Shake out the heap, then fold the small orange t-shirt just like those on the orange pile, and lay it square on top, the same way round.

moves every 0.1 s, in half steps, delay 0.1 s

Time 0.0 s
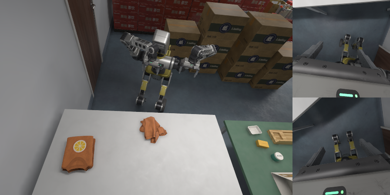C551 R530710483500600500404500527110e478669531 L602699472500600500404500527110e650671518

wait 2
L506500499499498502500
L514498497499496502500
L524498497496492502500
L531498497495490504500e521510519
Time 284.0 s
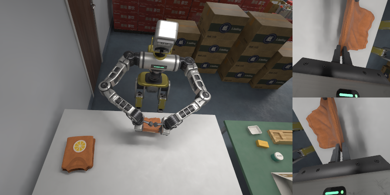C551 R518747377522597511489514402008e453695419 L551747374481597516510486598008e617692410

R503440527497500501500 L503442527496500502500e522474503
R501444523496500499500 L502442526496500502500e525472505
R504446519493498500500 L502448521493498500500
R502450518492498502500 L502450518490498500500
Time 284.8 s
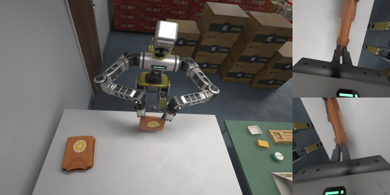C551 R519724386520598500490502400008e447684421 L551724383480598503509498600008e627680412

R502458508489498502500 L502458508489500502500
R501458506489498502500e495470504 L501458506490500500500
R501458503490498500500e495472504 L501458503490500500500
R498458499488500499500 L500458500489500502500
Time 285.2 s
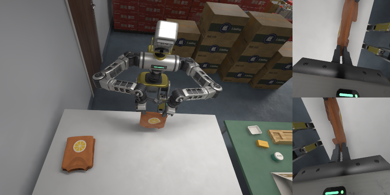C551 R520714388520598492492493401007e446679422 L552714385479598495509507599008e629676413

R499458497487500501500 L501458498489498502500
R501458496489498502500 L499458497488498499500
R501462496489498502500 L499462497488498499500
R501466496489498502500 L499466497489500502500
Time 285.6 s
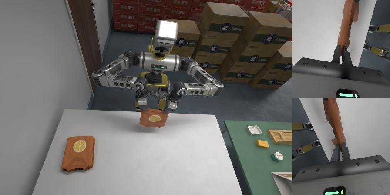C551 R520705387519597484493485401007e445675422 L552705385479597486508516599008e630671414

R501472496488498499500 L499472497489500502500
R501480496490500500500 L499478497489500502500
R499488497493500500500 L499488497493498500500
hold
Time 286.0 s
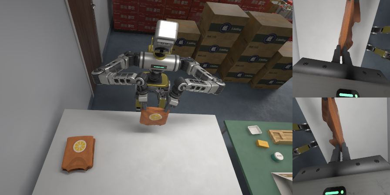C551 R520700386519595476493477403007e445672423 L552700384478595479507523597008e631668415

hold
hold
hold
hold
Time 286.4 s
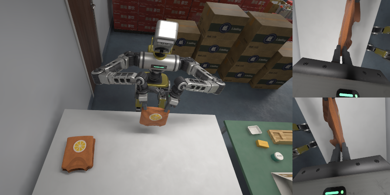C551 R520700386519595475494476403007e445672423 L552700384478595478506524597008e631667415

hold
hold
hold
hold
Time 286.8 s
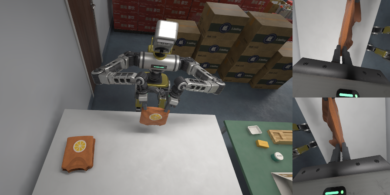C551 R520700386519595475494476403007e445672423 L552700384478595478506524597008e631667415

hold
hold
hold
hold
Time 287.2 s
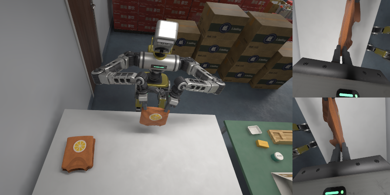C551 R520700386519595476493476403007e445672423 L552700384478595478506524597008e631668415

hold
hold
hold
B494500492
B482500476
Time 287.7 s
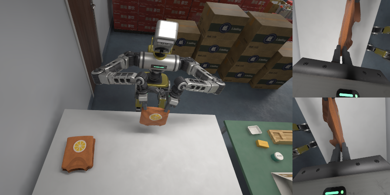C551 R520700386519595476493476403007e445672423 L552700384478595478506524597008e631668415

R497498505 B468501458
L497496508 B459502447
R498498503 B458502445
L500500500 B464502452
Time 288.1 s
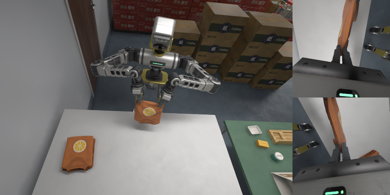C551 R509700401517595474483476404007e439672446 L540700396476595481517524596008e622668417

B476501468
B491500486
R503502495 L503502495 B500500494
B503500489
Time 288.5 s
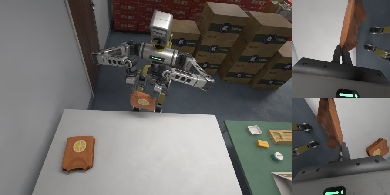C551 R500699417514595472473476407007e435672468 L531699408474595483527524593008e614667421

B502500478
R498498503 B502500468
L497500501500502500500 B502500460
R497500501 B502500452
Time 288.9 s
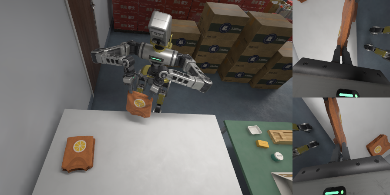C551 R494700419512595471468476408007e432672474 L525700408473595485532524592008e609668416

B502500445
B503500439
L499500502 B503500433
B503500428
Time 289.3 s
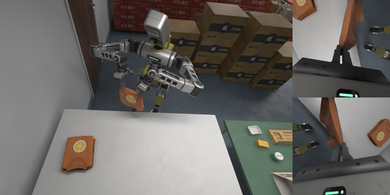C551 R478700427507595470453476415007e426672492 L507700412471595490547524585008e591668406

R499500502500502500500 B503499424
B504499421
B504500419
B504500418
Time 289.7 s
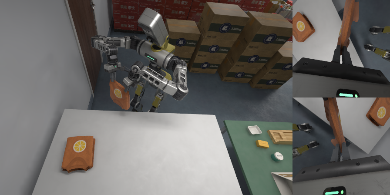C551 R459700444500595469435476428007e423672518 L483700422469595497565524572008e564668398

B504500418
B504500419
B504500421
B504499424
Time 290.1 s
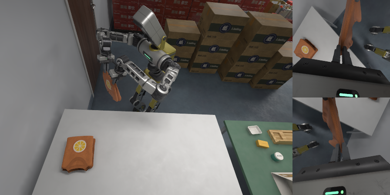C551 R443700466492595470419476446007e427672547 L461700439469595504581524554008e534668395

B503499429
R500500500 B503500434
B503500439
B503500446
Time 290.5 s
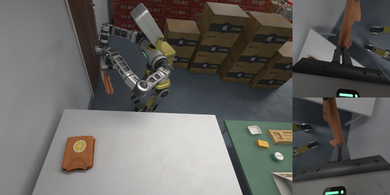C551 R434700488486595472409476465007e435672571 L446700458471595511591524535008e507668399

B502500453
B502500461
R501500498 B501500469
R499500497 B501500478
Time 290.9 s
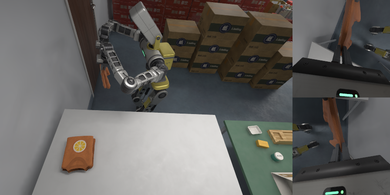C551 R431700503482595474405476479007e444672585 L438700472473595515595524522008e490668405

L501500498 B501500487
B501500497
L499500497 B503500506
R501500498 B507500516
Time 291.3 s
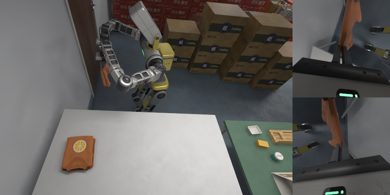C551 R430700508481595475404476483007e447672589 L436700476474595516596524517008e485668407

B511500525
R498500496500498500500 L499500497 B516501535
B520501543
B524501551
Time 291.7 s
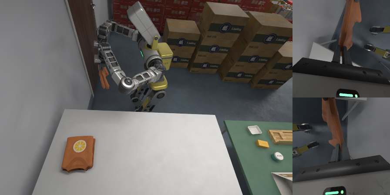C551 R426700499483595474406476476007e437672581 L435700468472595514594524524008e488668402

L498502499500498500500 B527501559
B530502566
L501500498 B532502571
R501500498 B534502574
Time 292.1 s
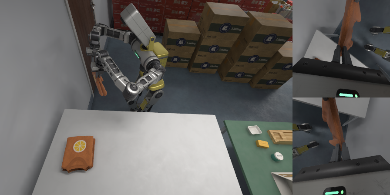C551 R419700475488595471412476459007e416672558 L433700446470595509588524541008e497668391

B536503578
B537503580
B537503581
L501500498 B537503580
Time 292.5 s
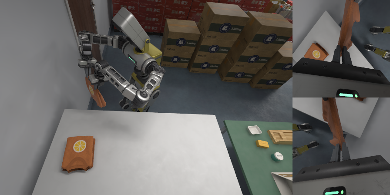C551 R417700443495595469424476440007e394672523 L437700418469595502576524560008e512668379

B536503579
B534502577
B533502573
B531502567
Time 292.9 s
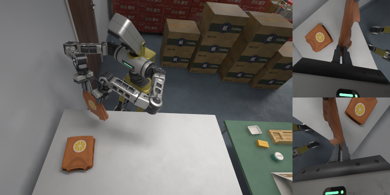C551 R422700410502595469440476424007e381672482 L447700390469595494560524577008e530668371

B528502561
B525501554
B521501547
R499500502 L499500502 B517501538
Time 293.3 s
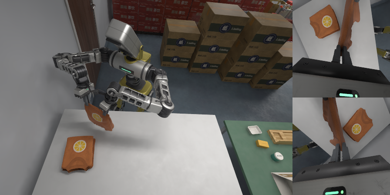C551 R432700385508595470455476414007e378672448 L460700370471595489544524586008e545668367

L499500502 B513500529
B509500519
B505500510
R498498503 L499498502
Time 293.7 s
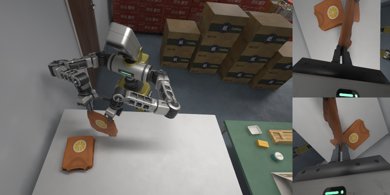C551 R438700374511595471464476410007e378672432 L468700362472595486536524590008e552668367

L499498502
hold
hold
hold
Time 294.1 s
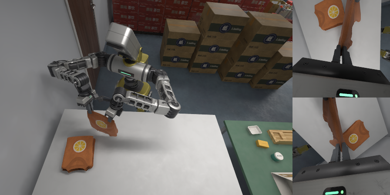C551 R438700374511595471464476410007e378672431 L468700362472595486536524590008e552668367

hold
hold
hold
hold
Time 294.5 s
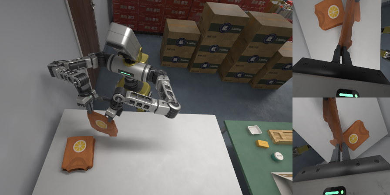C551 R438700374511595471464476410007e378672431 L468700362472595486536524590008e552668367

hold
hold
hold
hold
